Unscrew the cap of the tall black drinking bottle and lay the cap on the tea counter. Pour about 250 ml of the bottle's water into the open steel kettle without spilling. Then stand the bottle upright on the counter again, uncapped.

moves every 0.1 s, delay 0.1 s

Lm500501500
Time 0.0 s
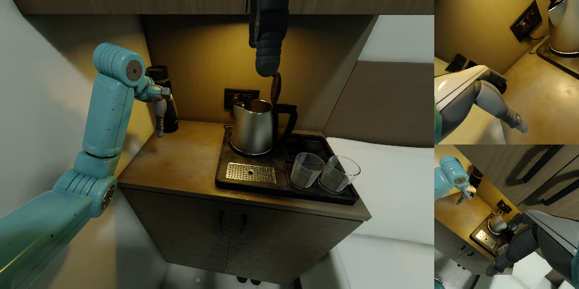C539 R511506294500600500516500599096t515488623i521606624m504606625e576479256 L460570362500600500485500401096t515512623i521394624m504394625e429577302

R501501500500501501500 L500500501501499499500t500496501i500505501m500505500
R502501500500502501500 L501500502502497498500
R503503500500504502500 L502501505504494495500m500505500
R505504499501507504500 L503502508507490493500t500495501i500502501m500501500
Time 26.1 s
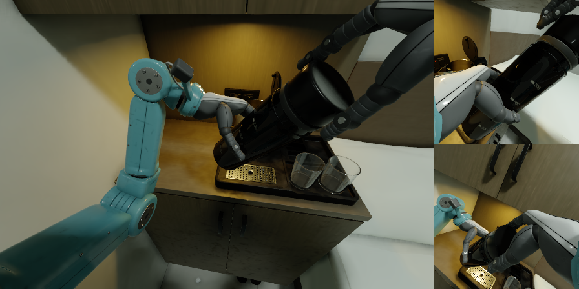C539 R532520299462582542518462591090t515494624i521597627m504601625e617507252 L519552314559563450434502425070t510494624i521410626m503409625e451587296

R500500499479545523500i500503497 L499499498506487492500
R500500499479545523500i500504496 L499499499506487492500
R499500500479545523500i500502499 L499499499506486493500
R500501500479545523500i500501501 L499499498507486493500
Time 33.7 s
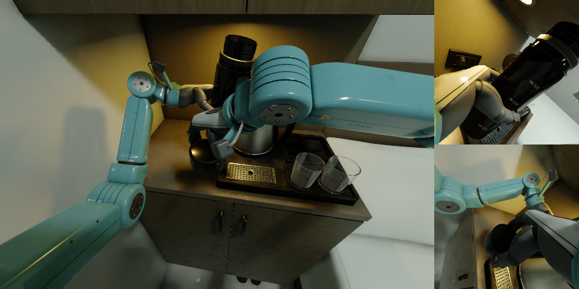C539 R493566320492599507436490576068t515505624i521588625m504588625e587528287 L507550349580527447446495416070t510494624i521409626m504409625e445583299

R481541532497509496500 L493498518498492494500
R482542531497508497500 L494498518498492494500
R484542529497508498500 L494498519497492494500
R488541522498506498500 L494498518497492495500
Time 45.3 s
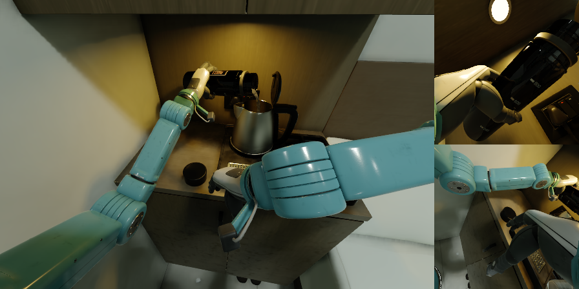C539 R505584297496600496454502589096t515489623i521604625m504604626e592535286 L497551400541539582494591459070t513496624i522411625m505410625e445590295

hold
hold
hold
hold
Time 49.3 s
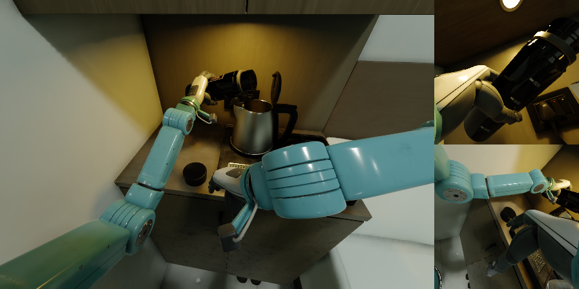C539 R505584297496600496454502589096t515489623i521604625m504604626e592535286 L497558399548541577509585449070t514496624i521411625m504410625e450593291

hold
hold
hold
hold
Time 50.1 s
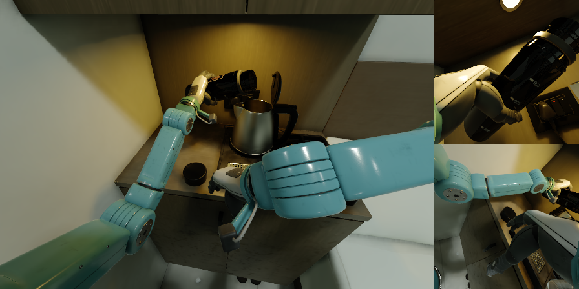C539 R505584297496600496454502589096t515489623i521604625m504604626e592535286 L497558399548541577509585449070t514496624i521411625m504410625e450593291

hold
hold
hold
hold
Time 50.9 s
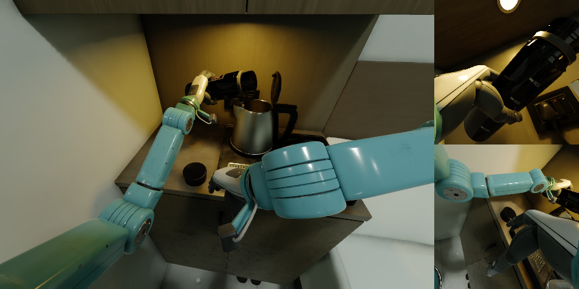C539 R505584297496600496454502589096t515489623i521604625m504604626e592535286 L497556399546541579506587451070t514496624i521411625m504410625e449593292

L500487499506500510500
L500490499505500508500
L500491499504500505500
L500494499502500503500
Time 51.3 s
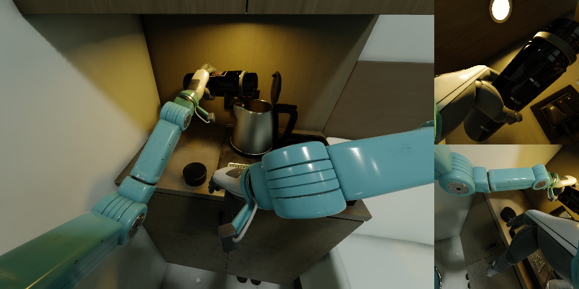C539 R505584297496600496454502589096t515489623i521604625m504604626e592535286 L497552400541540582495591459070t514496624i521411625m504410625e445590294

L500496499501500502500
L500497499
L500497499500500501500
hold
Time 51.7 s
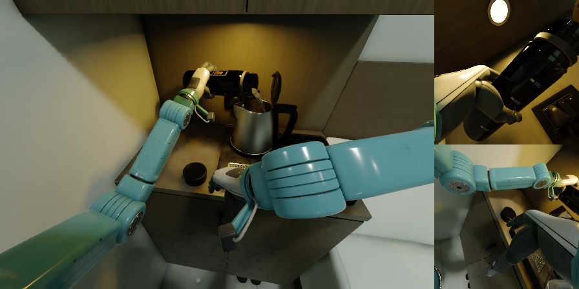C539 R505584297496600496454502589096t515489623i521604625m504604626e592535286 L497551400540539583492591460070t514496624i522411625m505410625e444589295

hold
hold
L499500499500500499500
L499506500497500495500
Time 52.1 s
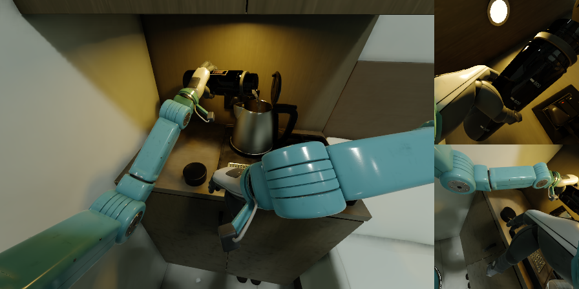C539 R505584297496600496454502589096t515489623i521604625m504604626e592535286 L497551400540539583492591460070t514496624i522411625m505410625e444589295

L500512500493500490500
L501515499491500487500
L501512498492500488500
L500507498495500493500
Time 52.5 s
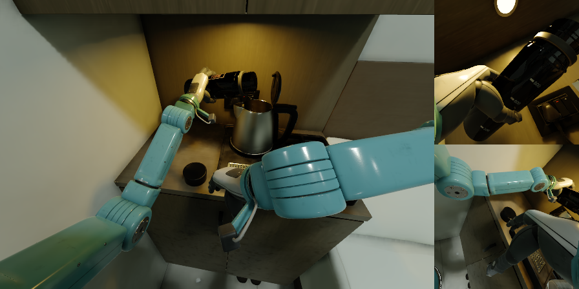C539 R505584297496600496454502589096t515489623i521604625m504604626e592535286 L497556399546541579505588452070t514496624i521411625m505410625e448592293

L500501499
L500499500499500500500
hold
hold
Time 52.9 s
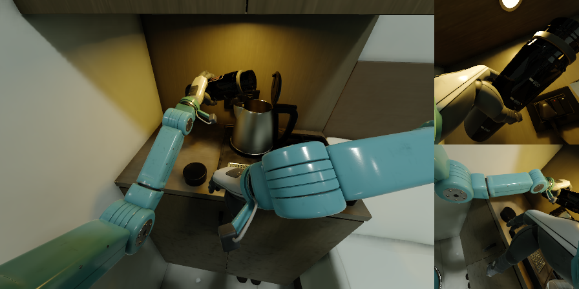C539 R505584297496600496454502589096t515489623i521604625m504604626e592535286 L497558399548541577509585449070t514496624i521411625m504410625e450593291

hold
hold
hold
hold
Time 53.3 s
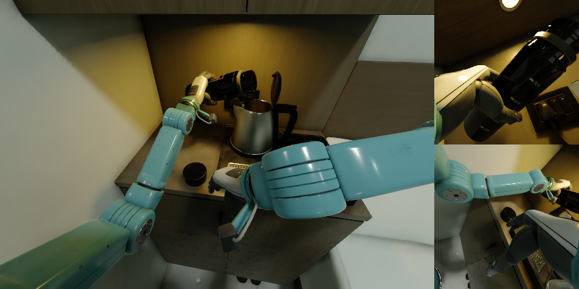C539 R505584297496600496454502589096t515489623i521604625m504604626e592535286 L497558399548541577509585449070t514496624i521411625m504410625e450593292

hold
hold
L500498499
hold
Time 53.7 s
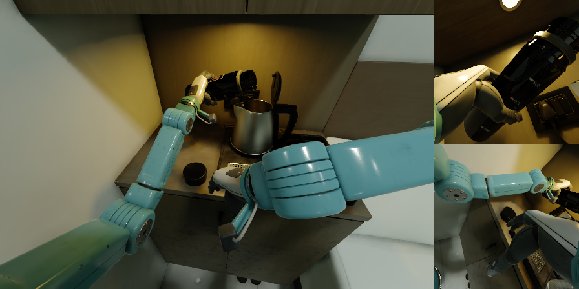C539 R505584297496600496454502589096t515489623i521604625m504604626e592535286 L497558399548542577509585449070t514496624i521411625m504410625e450593292

hold
hold
hold
hold
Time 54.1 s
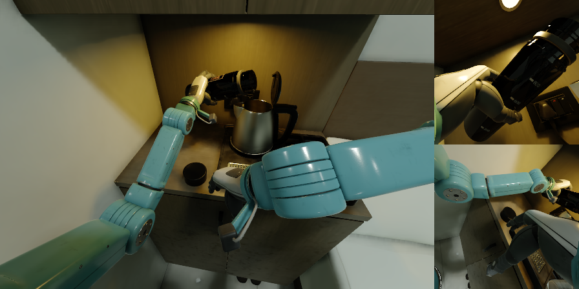C539 R505584297496600496455502589096t515489623i521604625m504604626e592535286 L497558399548541577509585449070t514496624i521411625m504410625e450593292

hold
hold
hold
hold
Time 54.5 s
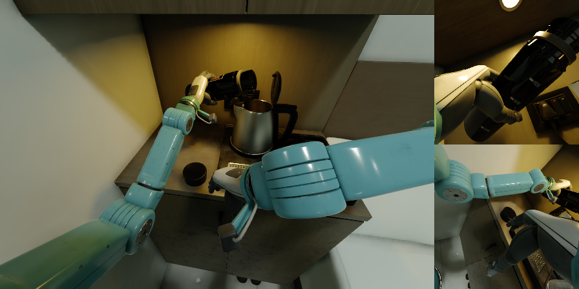C539 R505584297496600496454502589096t515489623i521604625m504604626e592535286 L497558399548541577509585449070t514496624i521411625m504410625e450593292

hold
hold
hold
hold
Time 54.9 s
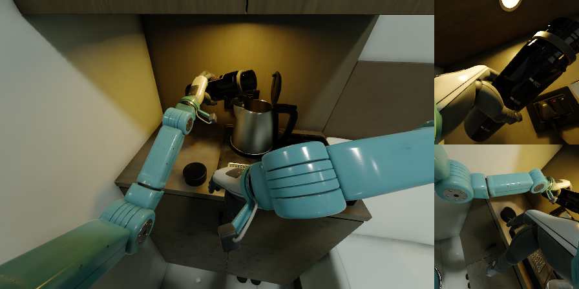C539 R505584297496600496454502589096t515489623i521604625m504604626e592535286 L497558399548541577509585449070t514496624i521411625m504410625e450593292

hold
hold
hold
hold
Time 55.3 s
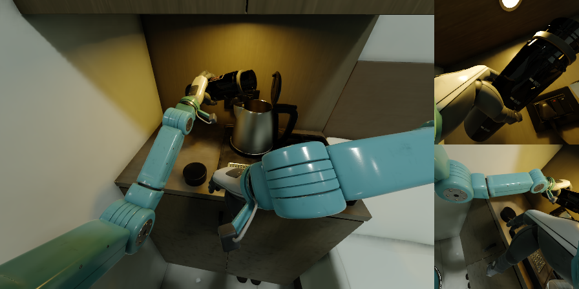C539 R505584297496600496454502589096t515489623i521604625m504604626e592535286 L497558399548541577509585449070t514496624i521411625m504410625e450593292

hold
hold
hold
hold
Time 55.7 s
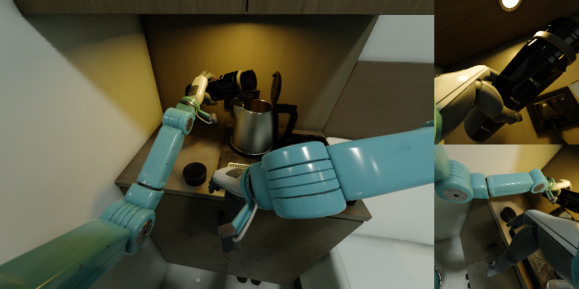C539 R505584297496600496454502589096t515489623i521604625m504604626e592535286 L497558399548541577509585449070t514496624i521411625m504410625e450593292

hold
hold
hold
hold
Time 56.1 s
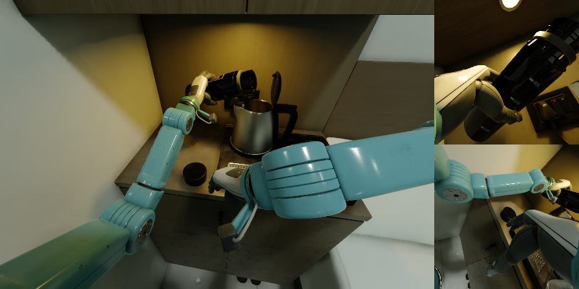C539 R505584297496600496454502589096t515489623i521604625m504604626e592535286 L497558399548541577509585449070t514496624i521411625m504410625e450593292

hold
hold
L500500499500501499500
L500502499499501497500
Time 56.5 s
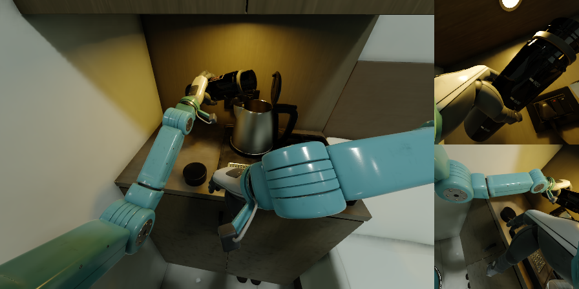C539 R505584297496600496454502589096t515489623i521604625m504604626e592535286 L497558399548541577509585449070t514496624i521411625m504410625e450593292

L500505499496501494500
L502508498493500490500
L504511497491500487500
L505511496490500485500
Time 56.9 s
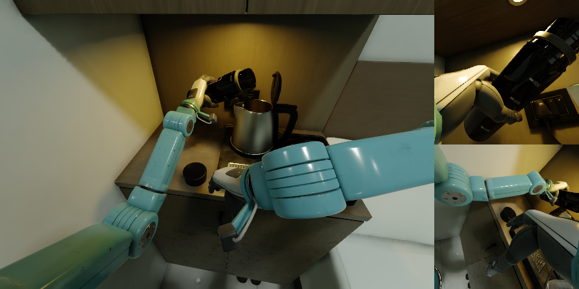C539 R505584297496600496454502589096t515489623i521604625m504604626e592535286 L498561399554541574518580443070t514496624i521411625m504410625e452594290

L503508497490501484500
L502506497489501484500
L499503497489501485500
L497502497490500485500
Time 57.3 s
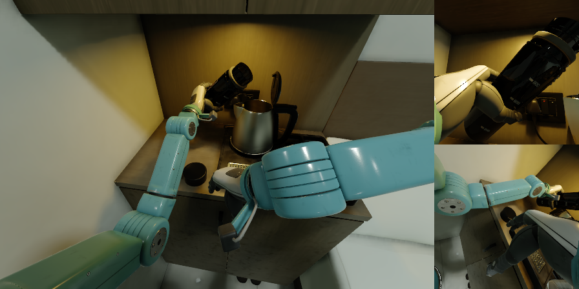C539 R505584297496600496454502589096t515489623i521604625m504604626e592535286 L500565397564538567535563431070t514495624i521411625m504410625e459595287

L493501498490500485500
L490500498490501485500
L487499498490501485500
L484499498490500484500
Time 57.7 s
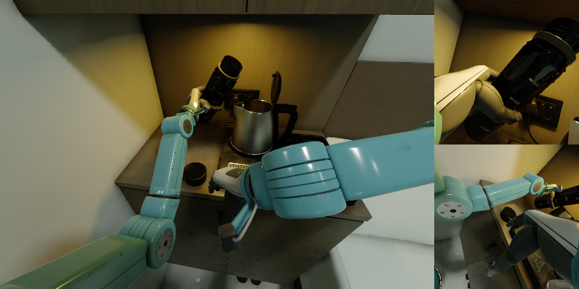C539 R505584297496600496454502589096t515489623i521604625m504604626e592535286 L496565396573531561546543423070t513495624i521411625m504410625e463595285

L482499497490500484500
L482498497490501484500i499526498m500518497
L484500497490502485500
L488502496490502485500
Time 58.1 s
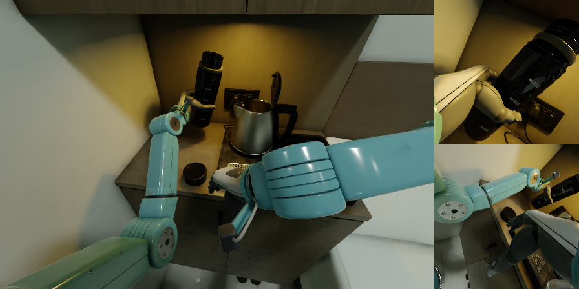C539 R505584297496600496454502589096t515489623i521604625m504604626e592535286 L490565395580522556553519417070t513495624i521410625m504410625e464596284

L496512496491502487500
L507524496493503490500
L511529497496503494500
L508525498498501497500
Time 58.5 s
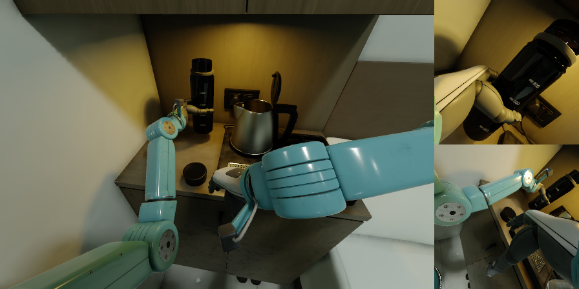C539 R505584297496600496454502589096t515489623i521604625m504604626e592535286 L490572394585514551551500414070t512495624i520410625m504410625e465597283

L504519498t507454490
L502514499
L500510499
L500507500
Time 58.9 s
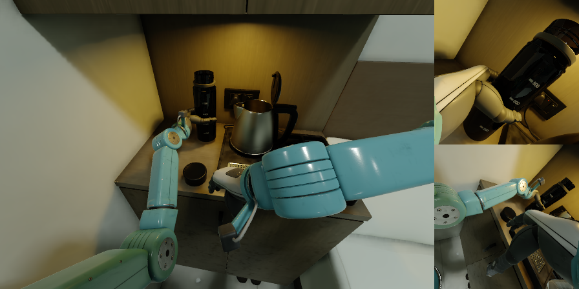C539 R505584297496600496454502589096t515489623i521604625m504604626e592535286 L491580393585512550551498414070t513495624i520410625m504410625e465599280

L500504500
hold
hold
hold
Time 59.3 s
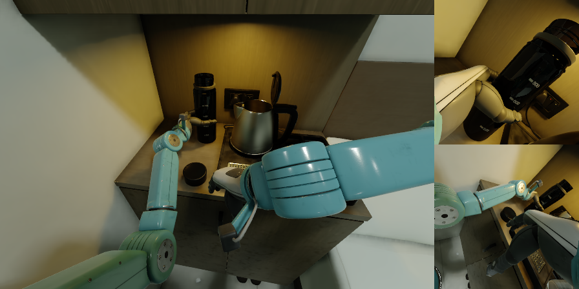C539 R505584297496600496454502589096t515489623i521604625m504604626e592535286 L491582393585513550551498414070t513495624i520410625m504410625e464600279

hold
hold
hold
hold
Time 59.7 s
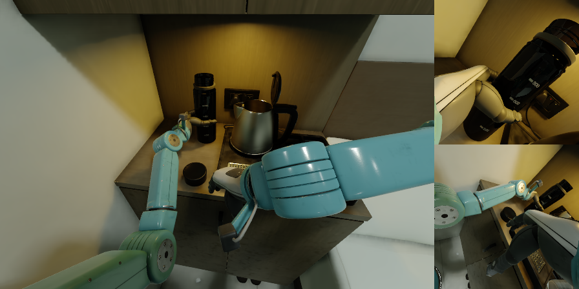C539 R505584297496600496454502589096t515489623i521604625m504604626e592535286 L491582393585513550551498414070t513495624i520410625m504410625e464600279

L500500499
L500502499
L500504499
L500499500
